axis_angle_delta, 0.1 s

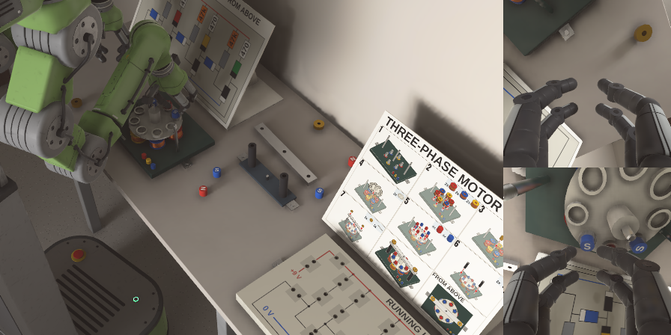R 407 -125 873, 29 4 -96, -16 99 0, 24, tips 19 -20 147, 18 20 147, -18 20 147, -18 -19 146. L 422 126 890, 0 -1 -100, -65 76 -1, 24, tips 18 20 147, 18 -20 146, -18 -20 146, -18 20 146. Base. Camera -427 -1011 2005, 52 40 -75, 62 -79 0

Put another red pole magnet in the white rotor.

right position: 1.1 -1.2 3.7; rotation: 0.07 0.19 -0.98 1.9; gripper: 2.3; thumb: 0.0 0.0 0.0; index: 0.0 0.0 0.0; middle: 0.0 0.0 0.0; ring: 0.0 0.0 0.0
left position: 0.0 0.0 0.0; gripper: 2.4; thumb: 0.0 0.1 -0.1; index: 0.0 0.0 0.0; middle: 0.0 0.0 0.0; ring: 0.0 0.0 0.0
base: 0.0 0.0 0.0
